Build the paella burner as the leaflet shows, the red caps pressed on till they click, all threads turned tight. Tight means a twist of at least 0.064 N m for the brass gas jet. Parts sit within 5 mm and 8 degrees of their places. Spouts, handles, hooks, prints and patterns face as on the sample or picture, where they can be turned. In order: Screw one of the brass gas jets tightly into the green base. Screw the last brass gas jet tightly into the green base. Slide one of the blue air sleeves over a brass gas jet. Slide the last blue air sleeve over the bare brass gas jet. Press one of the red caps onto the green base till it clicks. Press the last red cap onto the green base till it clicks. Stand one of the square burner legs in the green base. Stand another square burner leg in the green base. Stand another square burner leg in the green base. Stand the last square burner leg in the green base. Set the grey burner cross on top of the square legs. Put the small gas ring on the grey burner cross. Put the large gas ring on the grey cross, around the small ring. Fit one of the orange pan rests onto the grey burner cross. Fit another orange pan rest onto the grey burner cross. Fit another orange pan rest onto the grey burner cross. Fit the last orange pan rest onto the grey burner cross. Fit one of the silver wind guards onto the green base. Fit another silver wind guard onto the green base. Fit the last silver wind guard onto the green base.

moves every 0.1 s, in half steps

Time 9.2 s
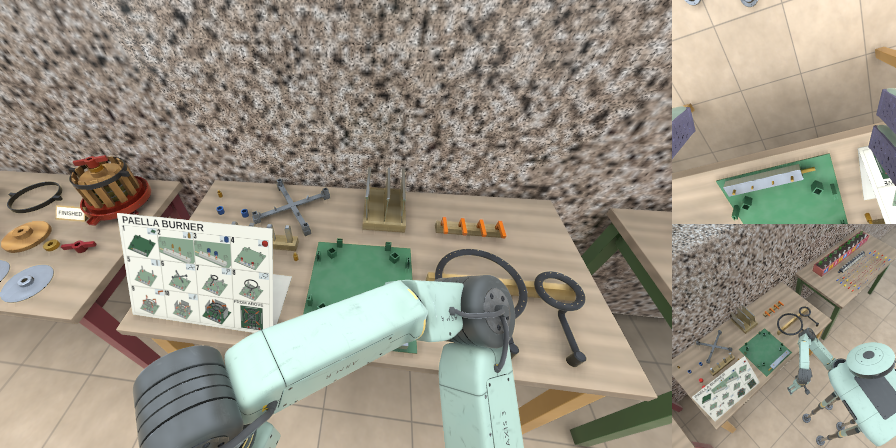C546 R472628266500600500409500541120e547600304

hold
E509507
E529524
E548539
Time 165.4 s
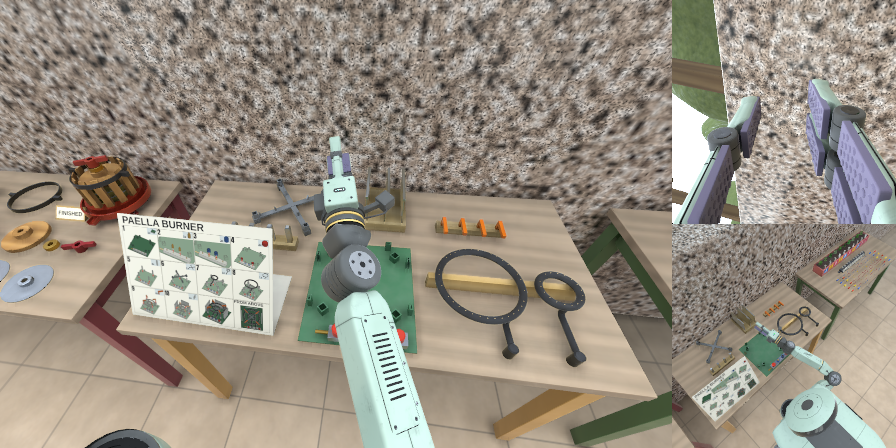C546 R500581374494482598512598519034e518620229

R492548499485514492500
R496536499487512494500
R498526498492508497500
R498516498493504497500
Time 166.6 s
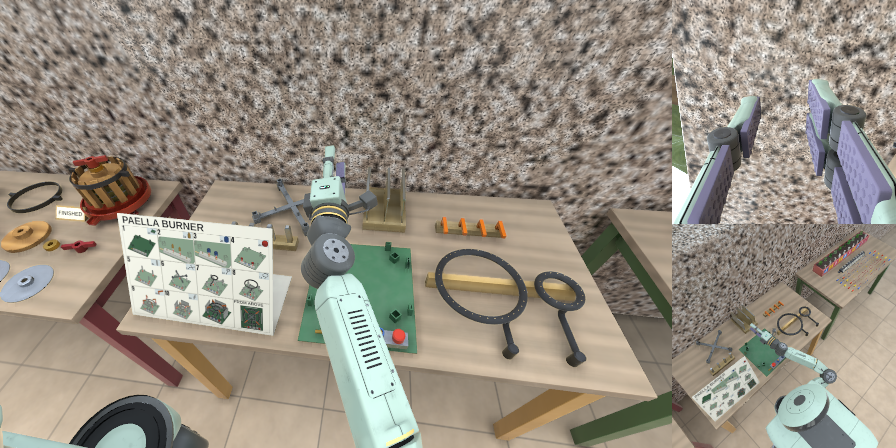C546 R497590386502492600518598507034e516619241

B558515499
B560516499
B557515499
B549513500
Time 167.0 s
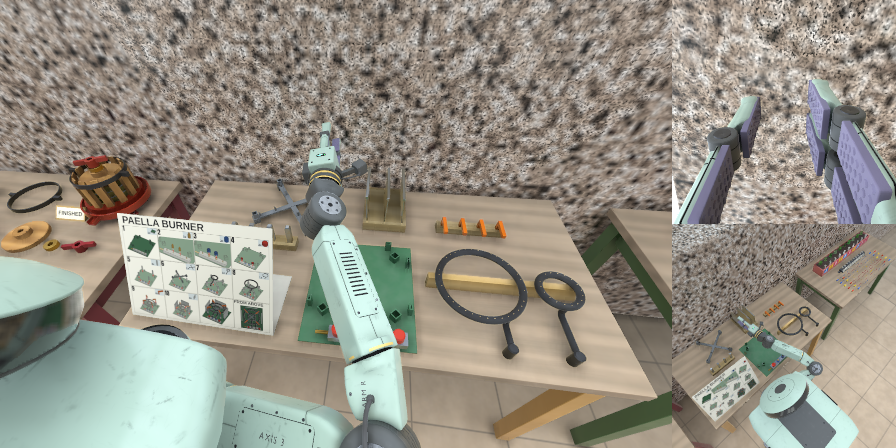C546 R495591412502493600518598507034e513619266

B538510500
B524507500
B510503500
hold
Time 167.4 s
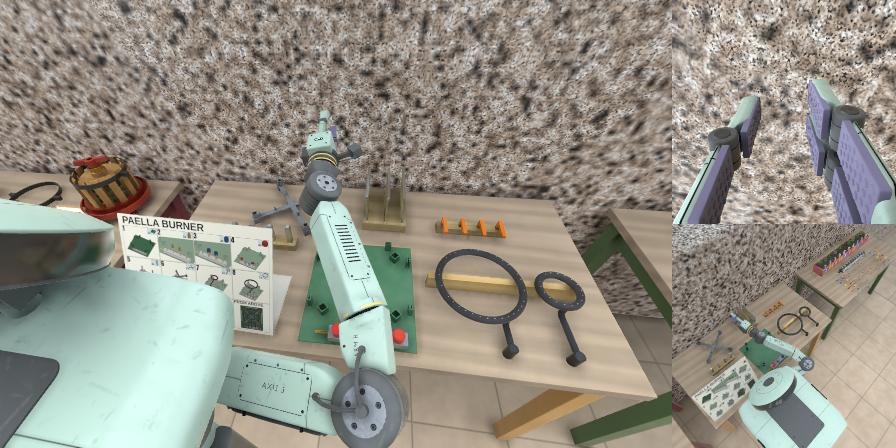C546 R493591425502493600518598507034e512619278

hold
hold
hold
hold
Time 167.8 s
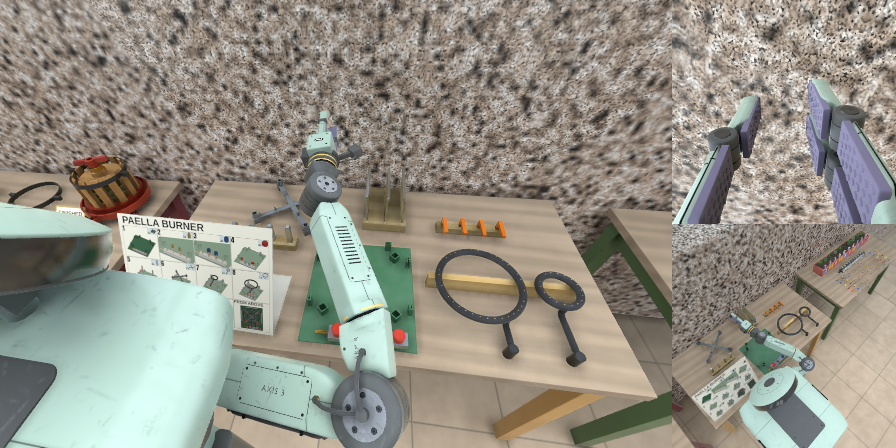C546 R493591423502492600518598507034e512619278

hold
hold
R497502507498500502500
R490506518495498509500e505496521
R480512531490498514500e507490537
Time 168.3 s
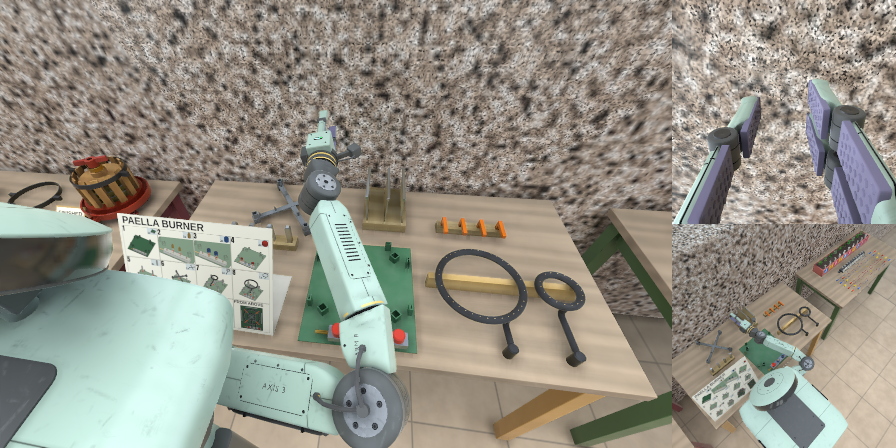C546 R492591425502494600515599506034e512619280

R470520545484496518500e510488553
R453528555477494526500e510484569
R436536560472492528500e508482584
R416544561466490529500e506484596
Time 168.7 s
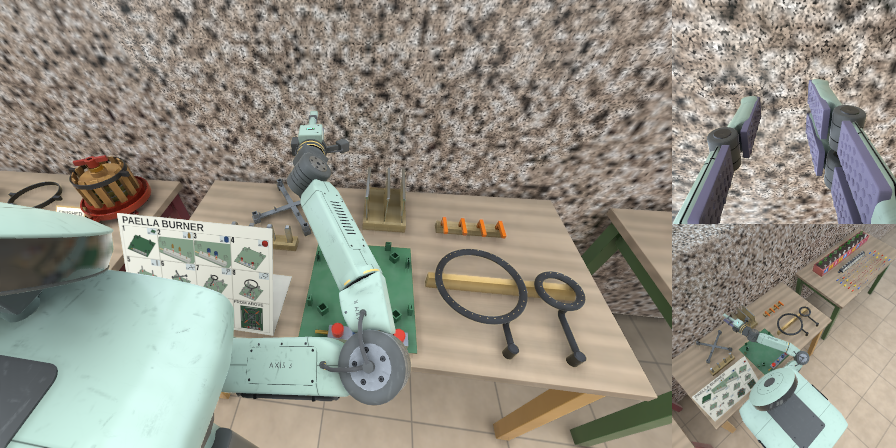C546 R483597436497510600498600490034e514616294

R403558557458488528500e499480603
R396586547443490526500e490474609
R407620526428494519500e483472604
R437642495420500508500e479476590
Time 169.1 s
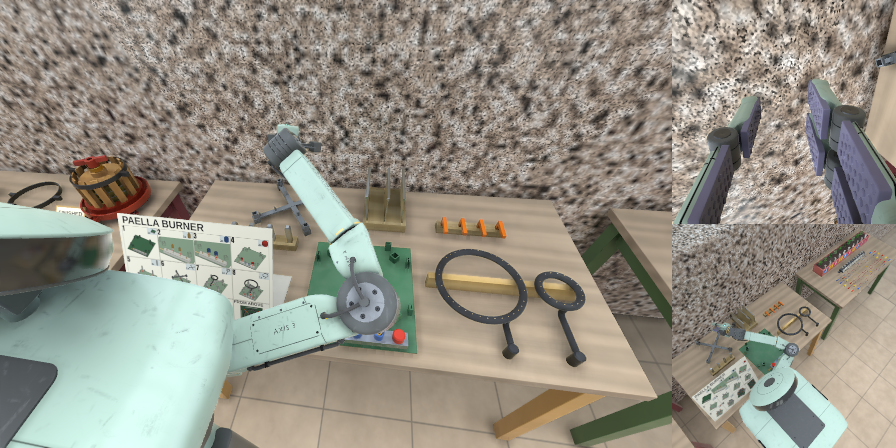C546 R463615446486546588482586452034e513611316

R467648464417502498500e478476572
R489640441418504492500e478478558
R504614427424504489500e479482550
R509590420429502486500e480484543
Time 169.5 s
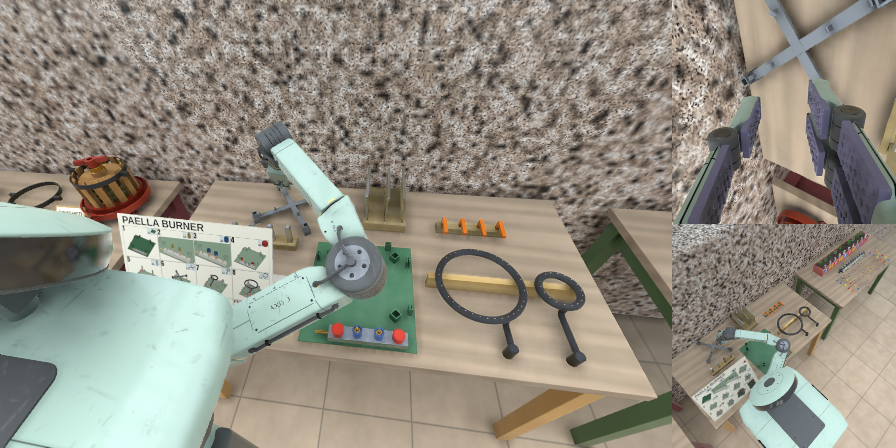C546 R458641437490584554483552416034e508607329

R511568420435500487500e479484539
R510546428446498490500e482486531
R509530440456498490500e485488524
R508518454467498493500e489492520
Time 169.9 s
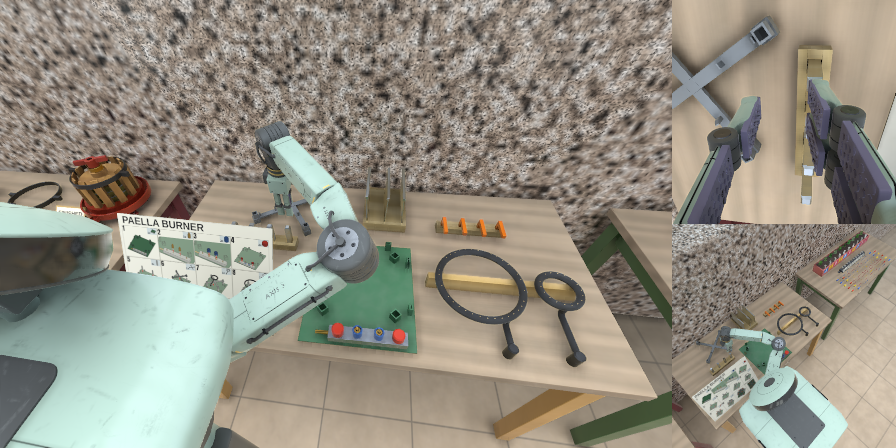C546 R460655420498600509487509401034e505605336

R504508471479498495500
R502504488
hold
R502500500
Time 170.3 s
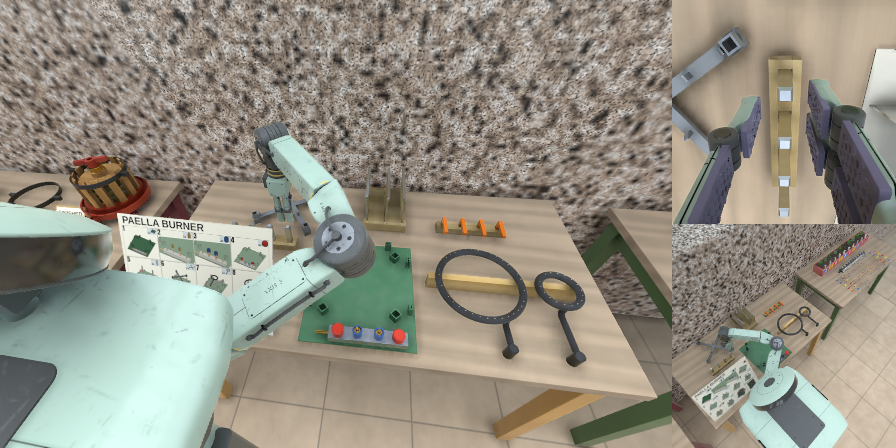C546 R461656416500600500488500401034e504604337

hold
hold
hold
R500516500
R500532500
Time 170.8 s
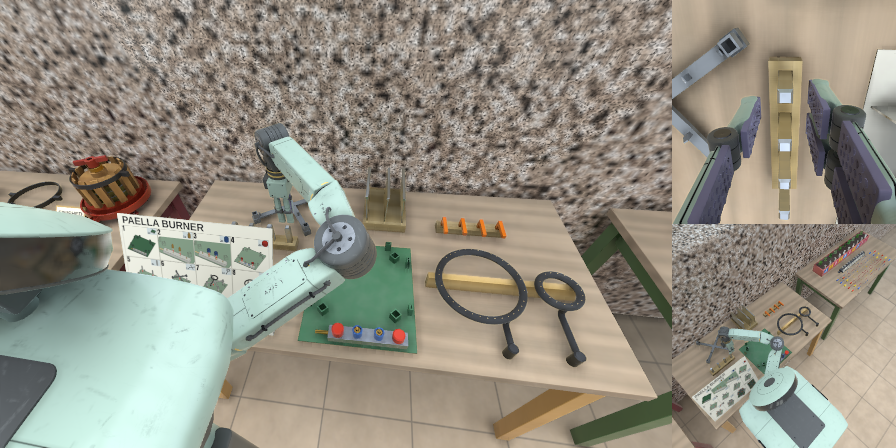C546 R461658416500600500487500401034e504604337

R500538500
R500530500
R500518500
hold
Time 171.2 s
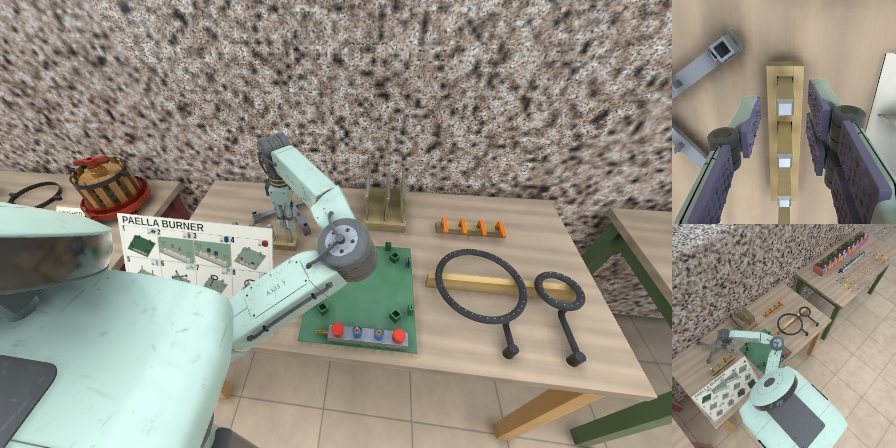C546 R461663416500600500487500401034e505607337

hold
hold
R490512501
R482526501498500500500
R486544500
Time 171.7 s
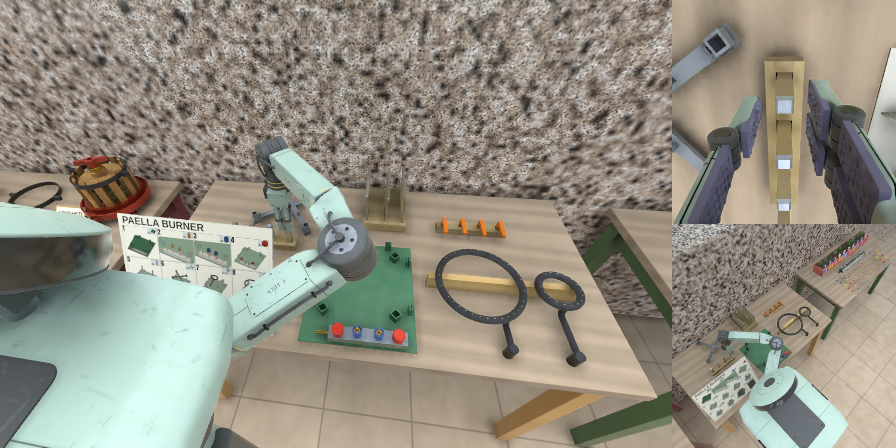C546 R459666416500600500487500401034e505608339

R494554501
R498544500
R498524500500500500466
R500512498
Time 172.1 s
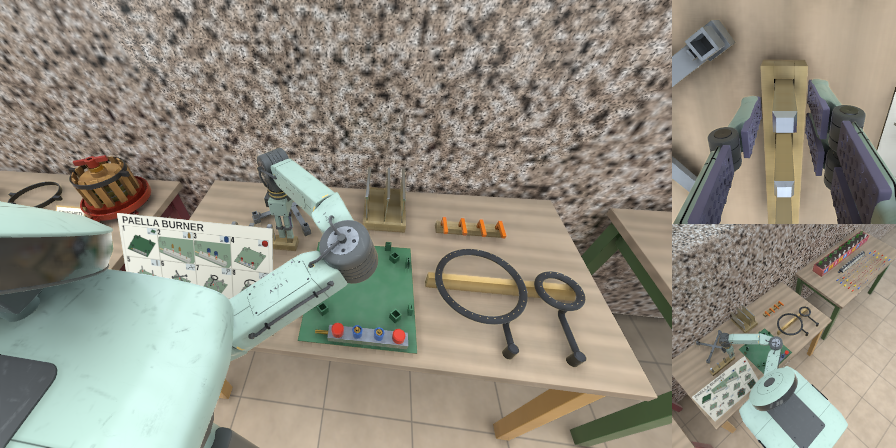C546 R458675416500600499488499401032e506611340

R500508500
R500504500
hold
hold
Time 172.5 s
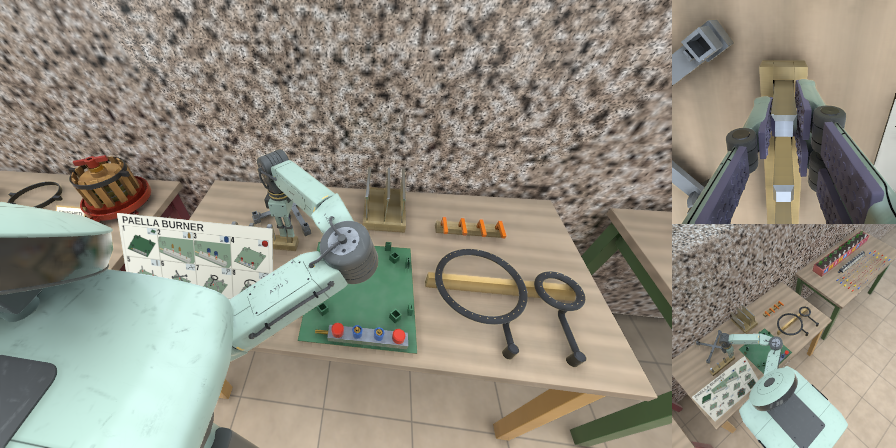C546 R458676416500600499487499401016e506612340

hold
hold
R500488500
R500474500
R500458500
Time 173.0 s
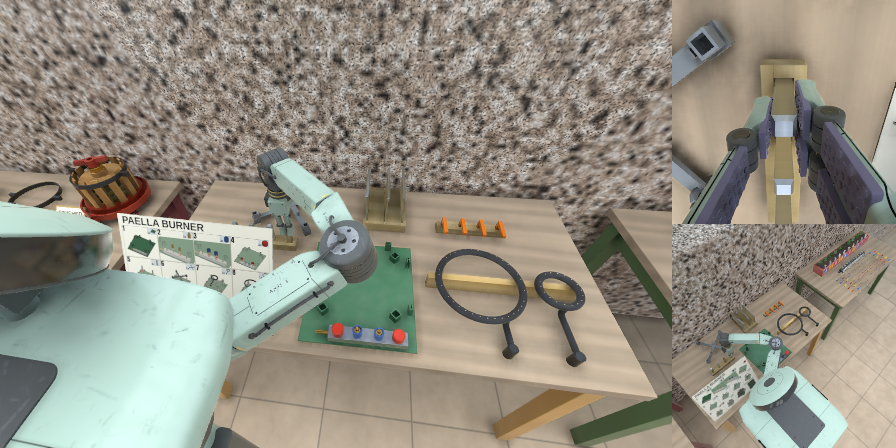C546 R458673416500600499487499401015e506610340

R502450498
R513454490500494500500
R529462476500490500500e513496466
R552474456500484500500
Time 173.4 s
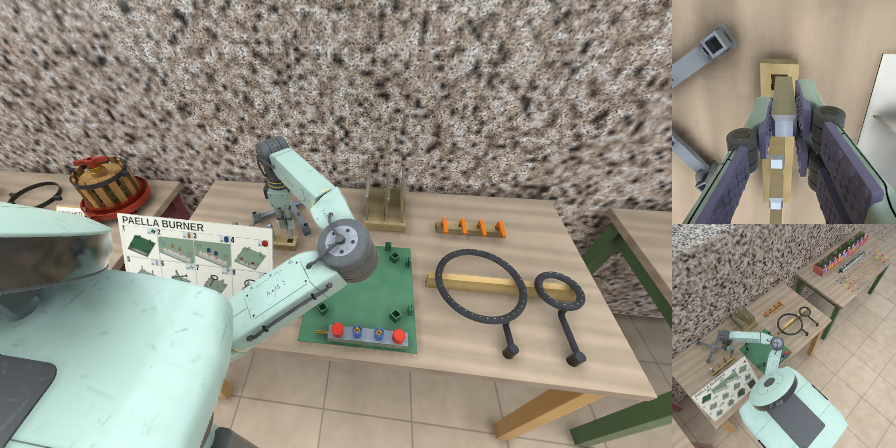C546 R461664414500600500491500400015e506607336

R570484441500480500500
R579488434500478500500
R581488430500476500500
R579488432498478500500
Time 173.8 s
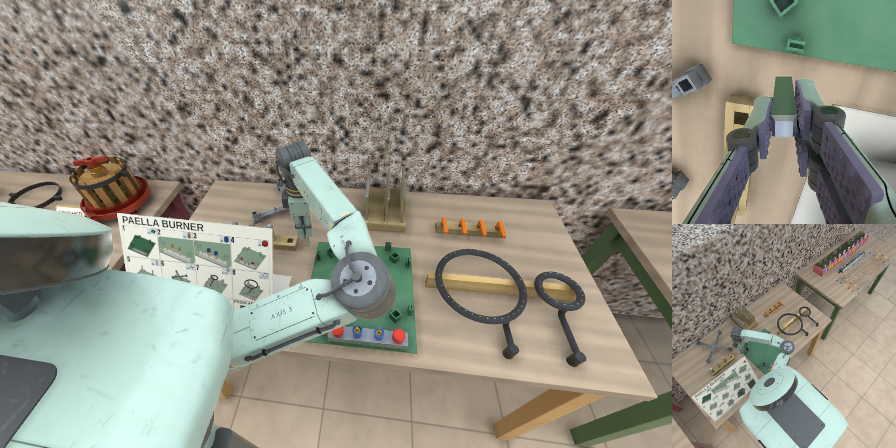C546 R474661402500600501505501400015e512609318

R583488429498478500500
R585490429498476500500
R581494432500476500500e507528420
R579498432500478500500e503528421
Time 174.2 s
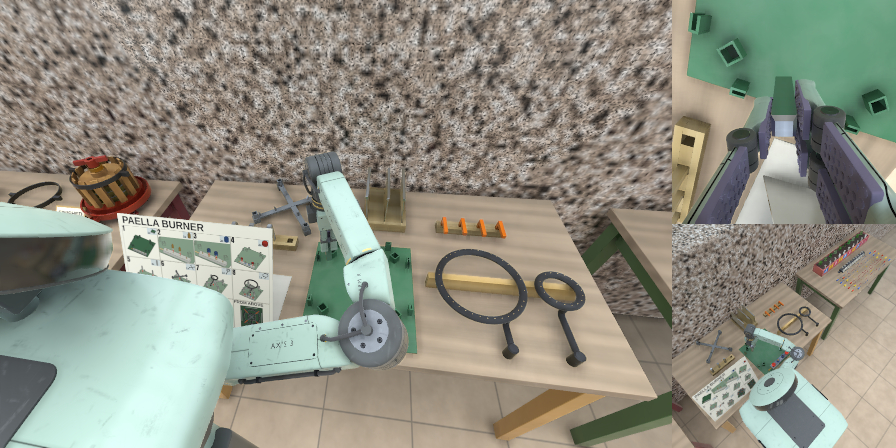C546 R494659385499600500524501403015e514614299

R581502432500478498500e490500417
R583504429498478498500e484492419
R581506432498476498500e488510429
R581510432500476500500e484508432
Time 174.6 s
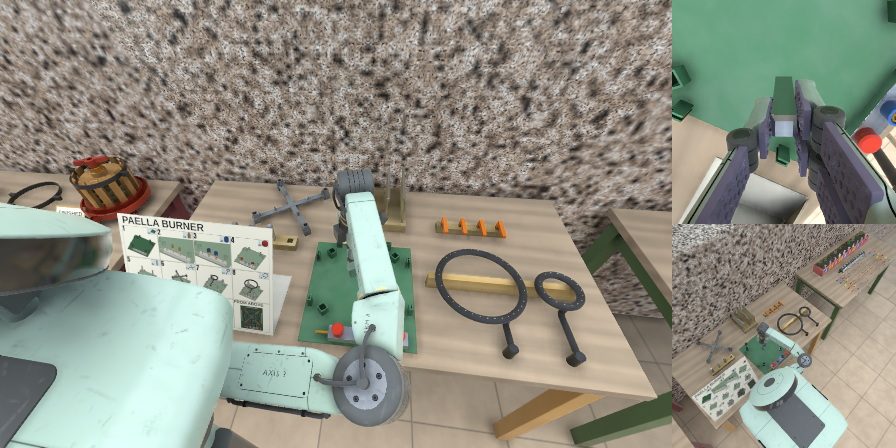C546 R511659370500600500540500408015e512616282

R581512432500478500500e478494434
R583512429500478500500e479500440
R581512432500478498500
R570512441500480498500
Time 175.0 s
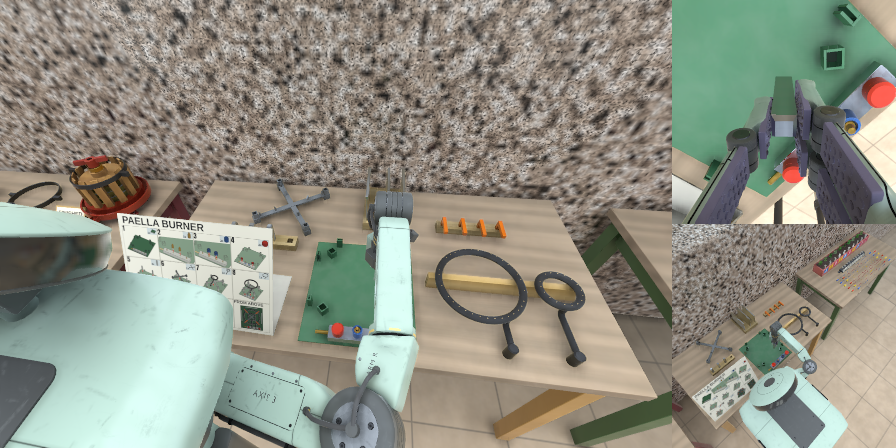C546 R528662356499600501554501416015e508617269

R557512449500482498500
R536514469500488500500
R520516485498494500500
R506510497
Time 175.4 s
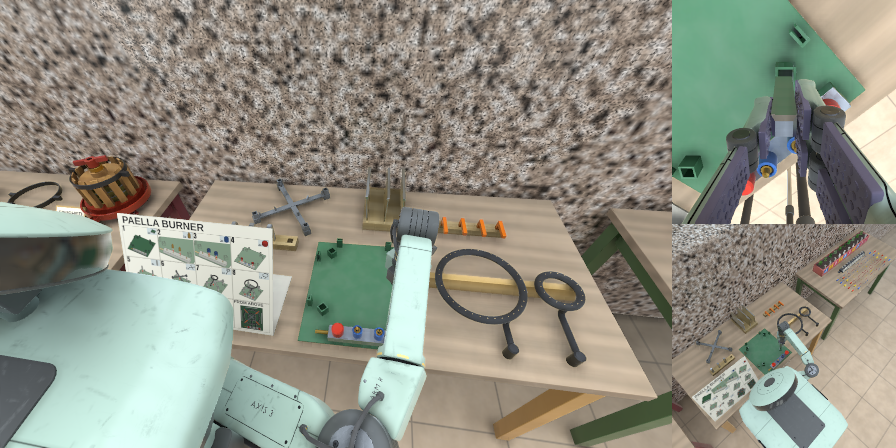C546 R537665348499600500562501421015e507621265

hold
hold
R500500500
R500502500
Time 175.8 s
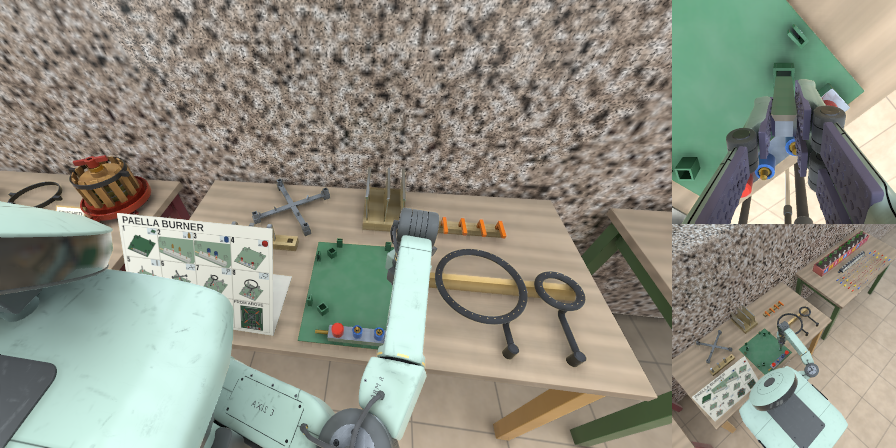C546 R537666348499600500562500421015e507621265

R500510500502498498500
R500518500
R500522500500500498500
R500522500
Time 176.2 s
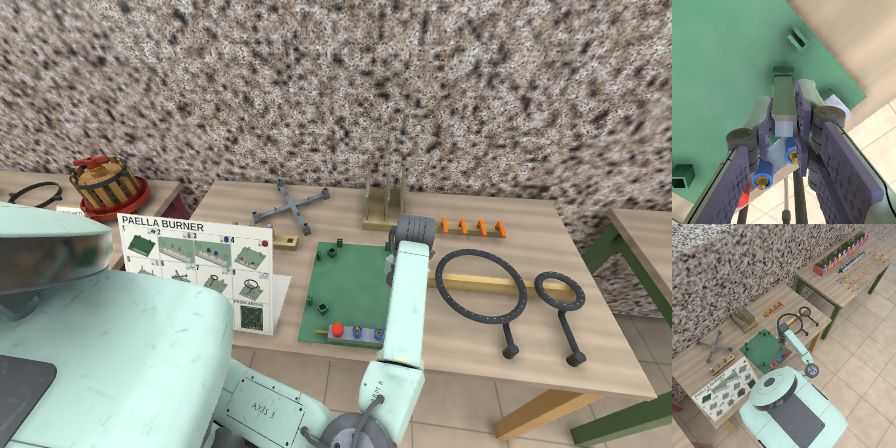C546 R537670348501600500562500422015e507622264

R500526500
R500528500
R500526500
R500522500
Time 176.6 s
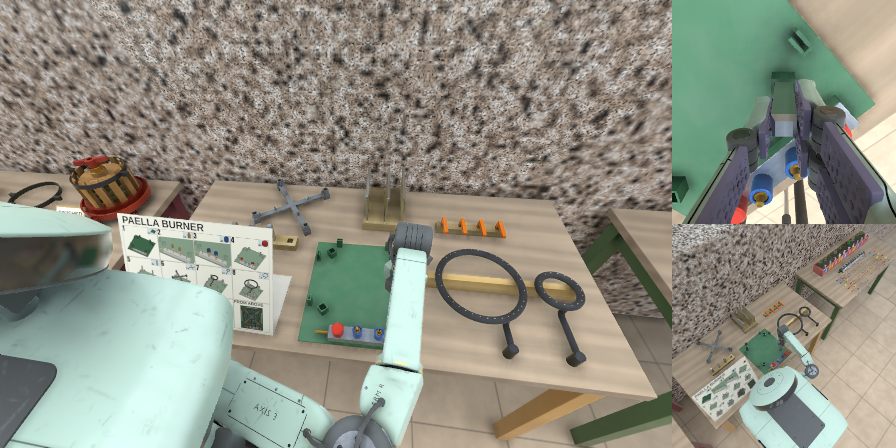C546 R537675348501600500562500422015e507625264

hold
R500506500
hold
hold
R500506500500500500510
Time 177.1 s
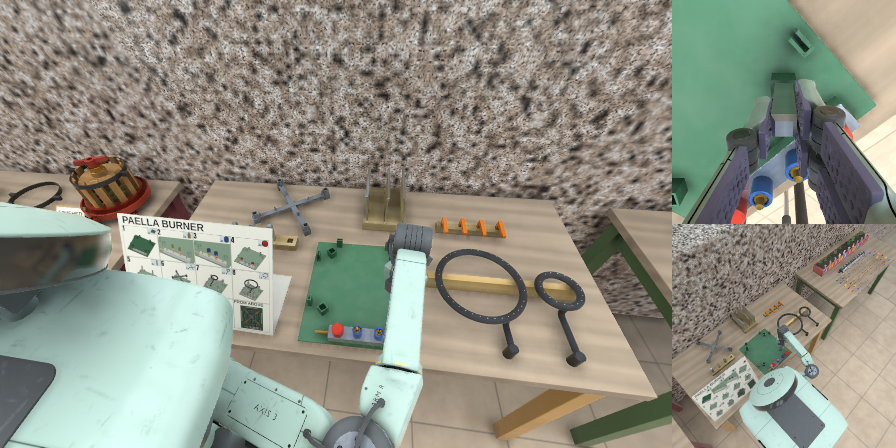C546 R537675348501600500562500422016e507625264

hold
hold
hold
R500492500
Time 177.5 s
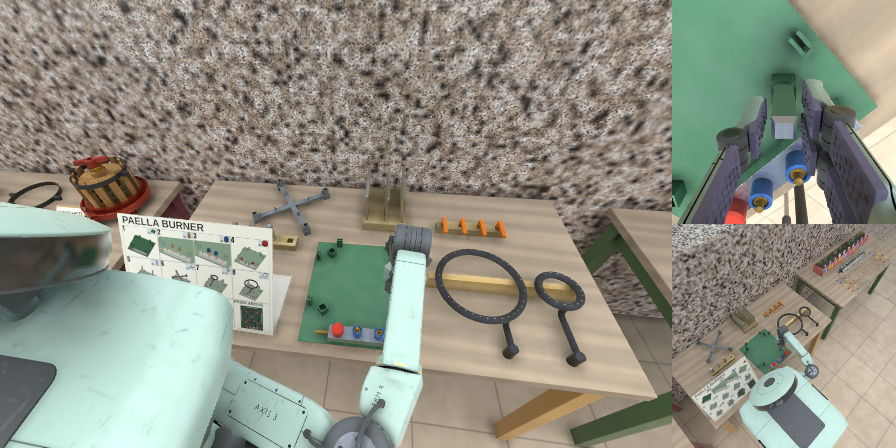C546 R537676348501600500562500422025e507626264

R500482500
R500468500
R500454500
R493452505500498500500
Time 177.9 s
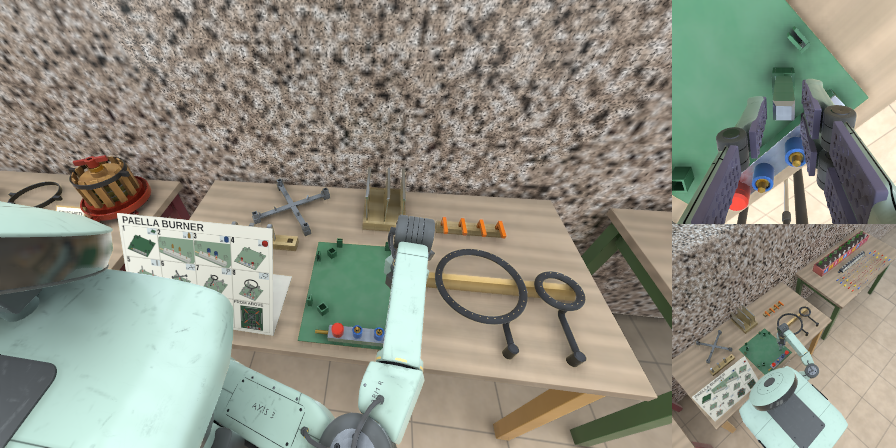C546 R537670348501600500562500422025e507623264

R480462515500494500500
R458476532500488500508
R436490550500484500500
R422498560500482500500
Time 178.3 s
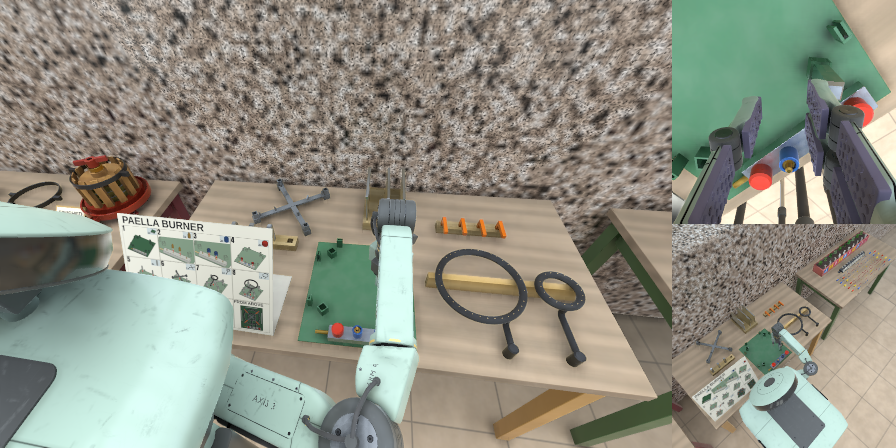C546 R529664355501600500568500427033e508619268

R416500565498480502500
R414500565500480502500
R416500565500480502500
R414500565500480500500
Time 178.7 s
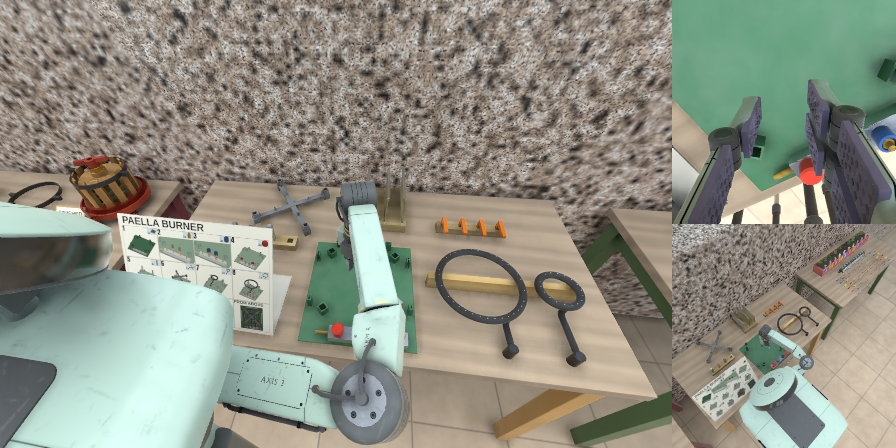C546 R509664370501600500579499439034e512617279

R413500567500480500500e517496572
R414502565500480502500
R416500565500480502500
R414500565500480502500
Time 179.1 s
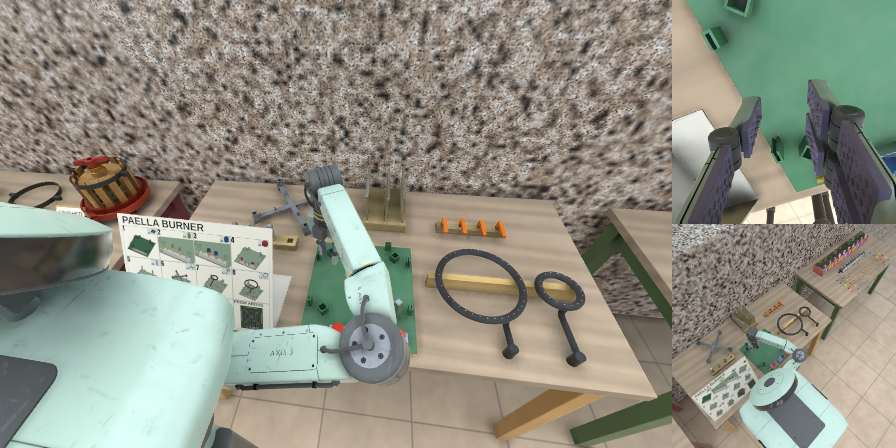C546 R491664384501600499587499451034e514615296

R414500565502480500500
R416500565502480500500
R414500565500480502500
R413500567500480502500
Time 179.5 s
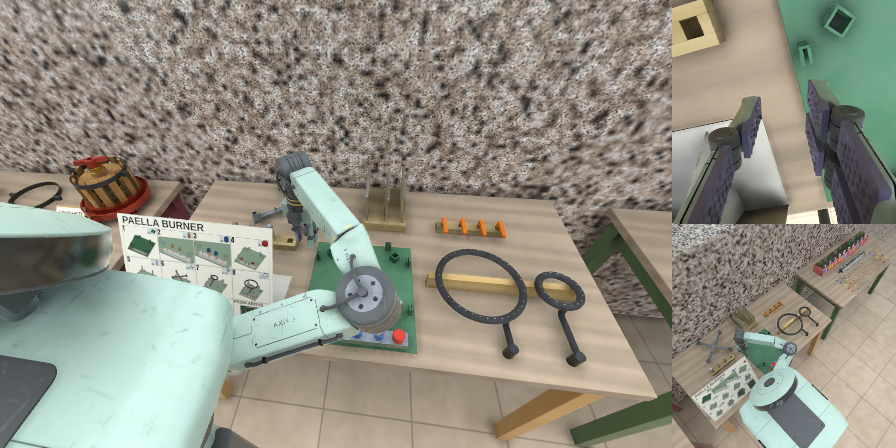C546 R472664398500600499594500465034e513612315

R415500567500480502500
R416500565502480500500
R414500565502480500500
R420500562500482502500
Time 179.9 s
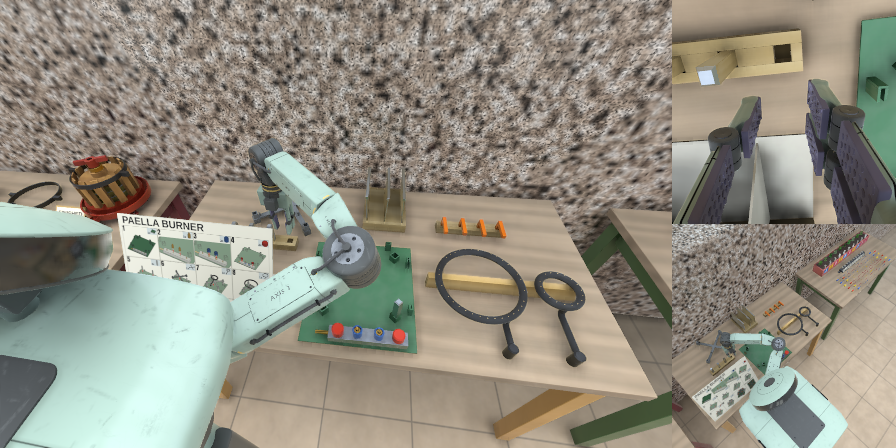C546 R454664412500600499598499479034e507610336

R427500555500484502500
R444500543502486500500
R464500528502490500500
R480500515
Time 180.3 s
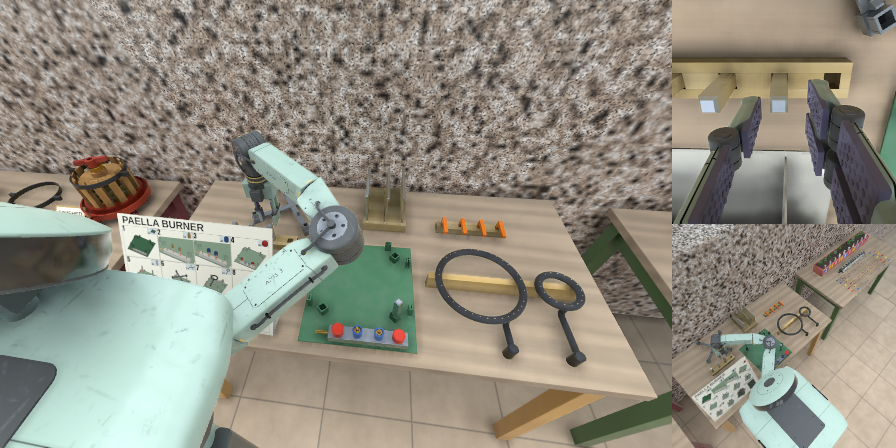C546 R444664420500600499599500487034e500610349

hold
hold
hold
hold
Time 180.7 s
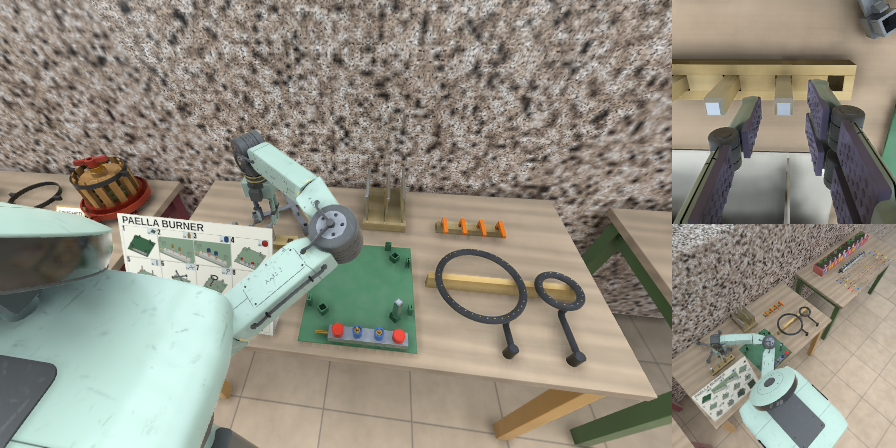C546 R443664420500600500599500487034e500610350

R499512492
R498526486
R498542488
R499550494500500500466
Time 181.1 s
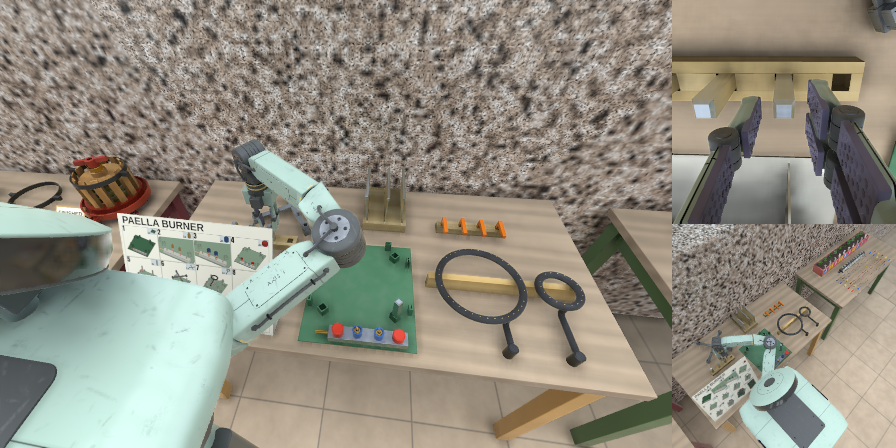C546 R443669418500600500599500487034e501612349

R500542498e508528503
R500528500e506522501
R500514500
hold
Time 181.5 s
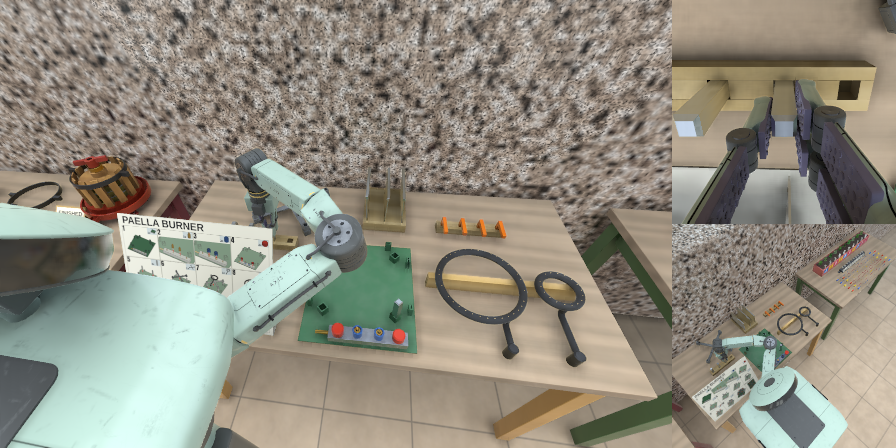C546 R443676418500600500599500487016e502616350

hold
hold
hold
R500488500
R500474500
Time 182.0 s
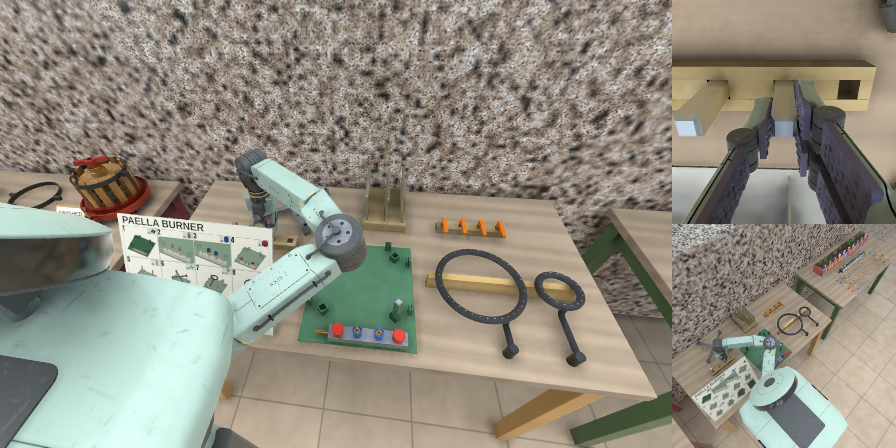C546 R443675418500600500599500487015e502616350

R500458500
R502450500
R516454498500504500500
R533468493500510502500
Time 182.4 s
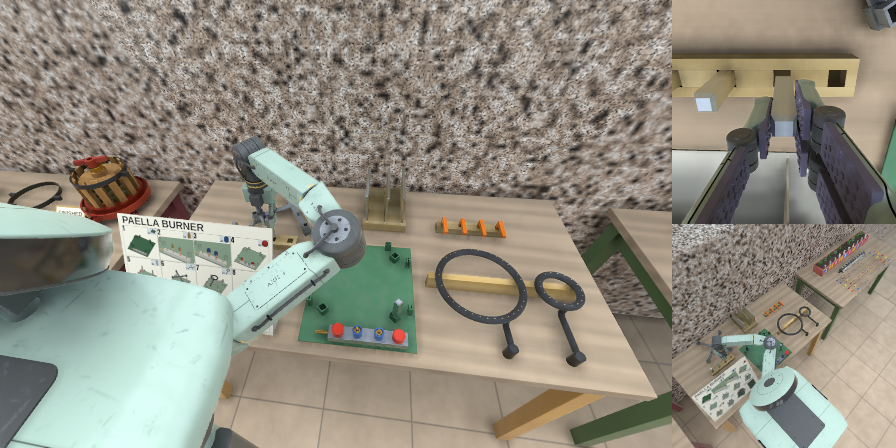C546 R444666418500600500599500486015e501612348

R563484489500516500500
R588494483500520500500
R600498479500522500500
R604500479500522500500
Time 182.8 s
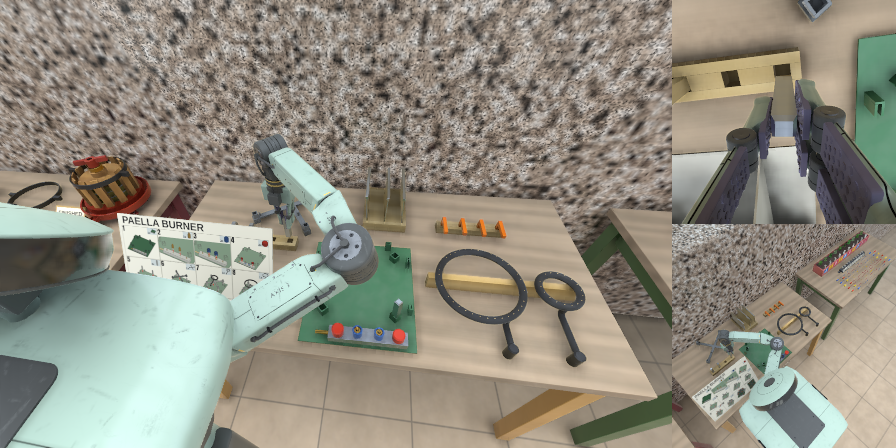C546 R461664414499600500596501473015e507612337

R600500479500522500500
R602500479500522498500
R606500479500522498500
R606500479500522500500
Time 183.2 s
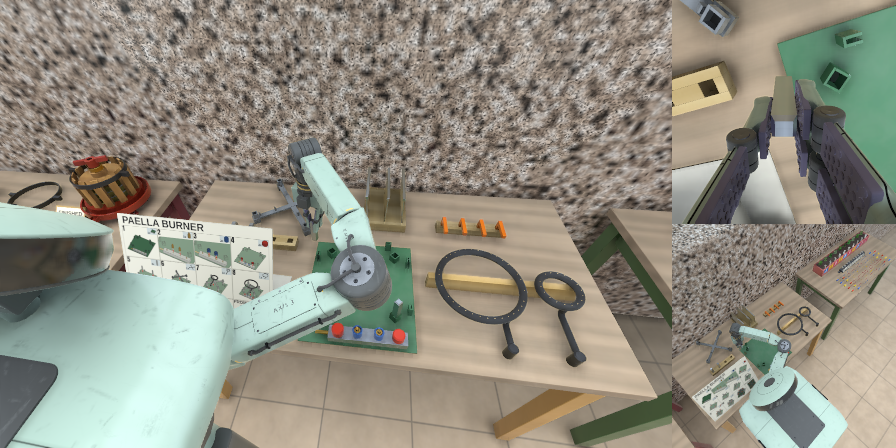C546 R483664410500600500591500458015e511613325

R604500479500522500500
R602500479500522498500
R602500479500522498500
R602500481500524498500
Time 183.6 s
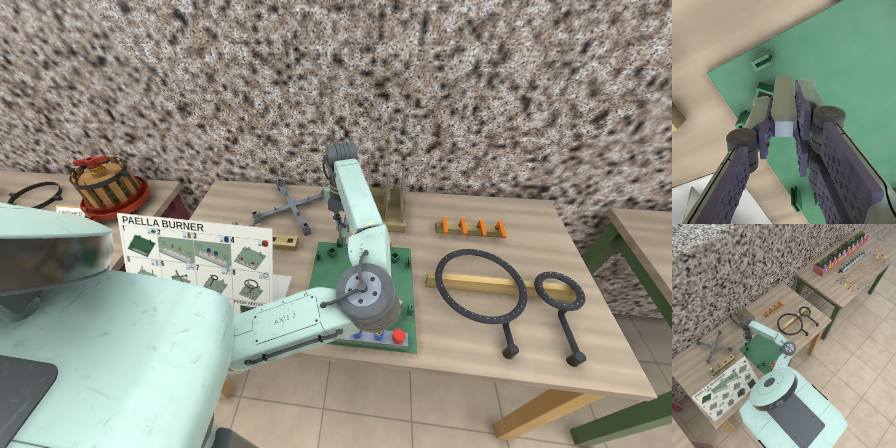C546 R505664406500600500582501443015e513614316

R602498481500522500500
R602498479500522500500
R602500479500522498500
R600500479500522498500
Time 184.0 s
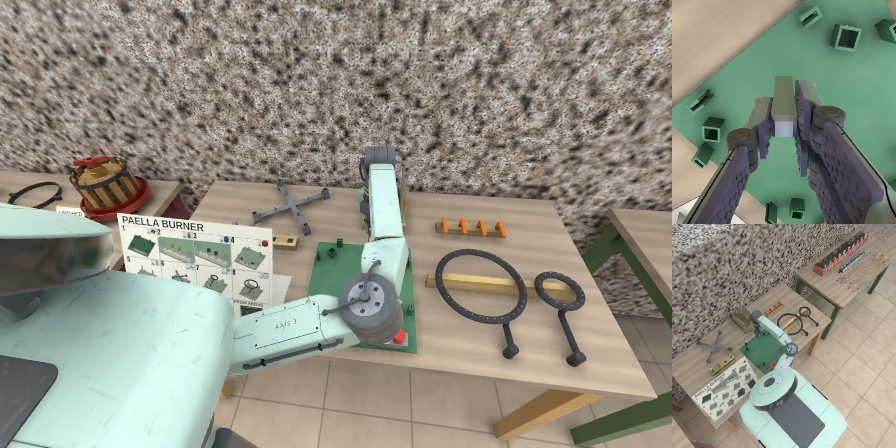C546 R527664401499600500572501430015e514615313

R587500483500518498500
R569500486500516498500
R545506491500510498500
R524512497500506498500
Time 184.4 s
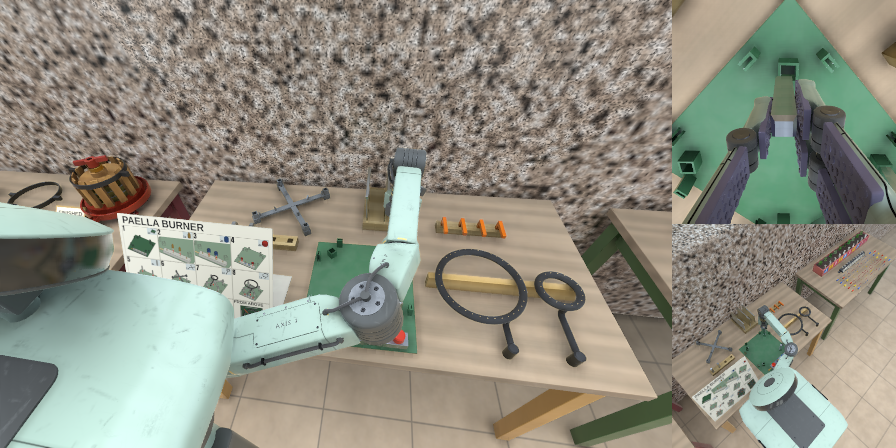C546 R542664398499600500563500422015e514616313

R508510499
hold
R498500500
hold
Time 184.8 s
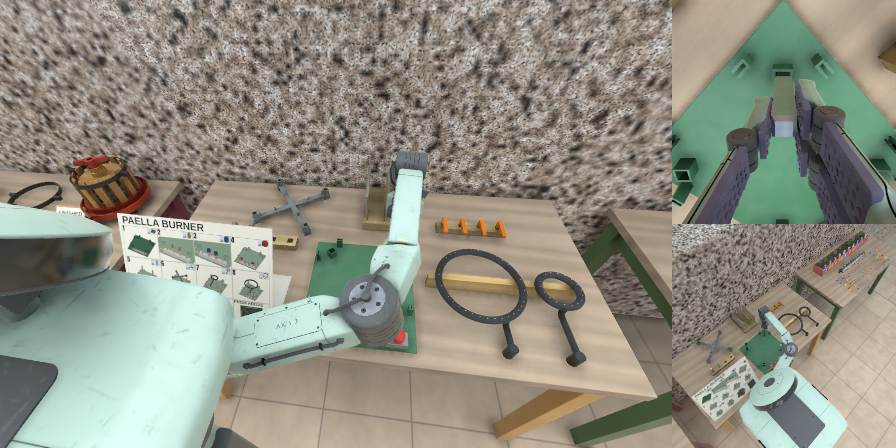C546 R543666398500600500562500422015e515616313

R500502500
R498510500500500502500
R498518500
R498524502
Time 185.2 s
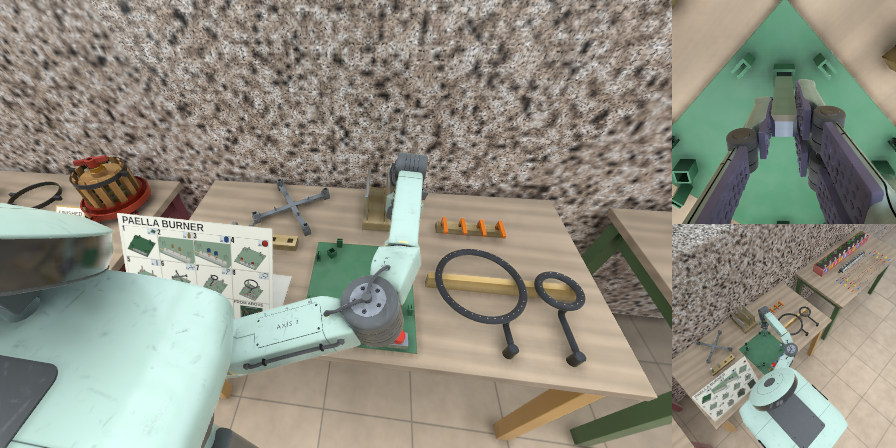C546 R543668398499600500562500422015e515617313

R500524500500502500500
R500526500
R500528500e505522495
R500528500
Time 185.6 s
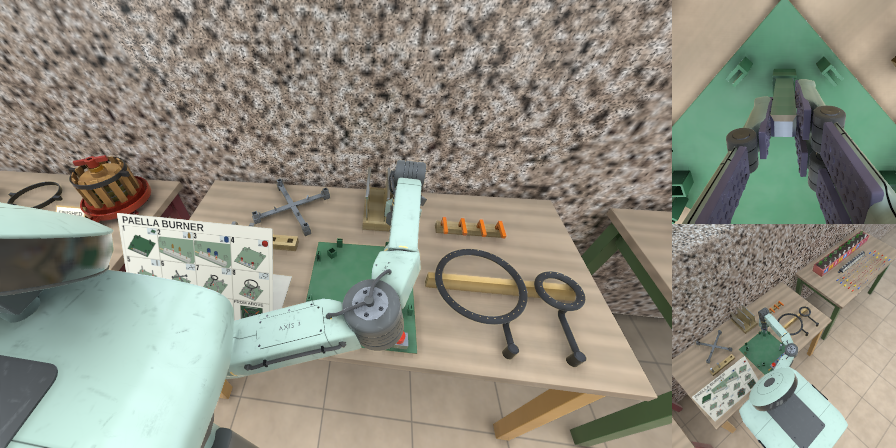C546 R543673398499600500562500421015e516621312

R500522500
hold
R500506500
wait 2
R500508500500500500510
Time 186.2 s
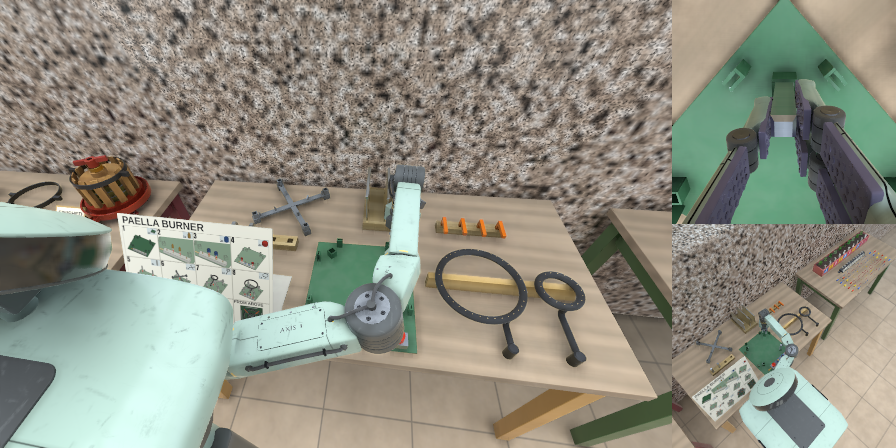C546 R543675398500600500562500421015e516622312

hold
hold
R500500500
hold
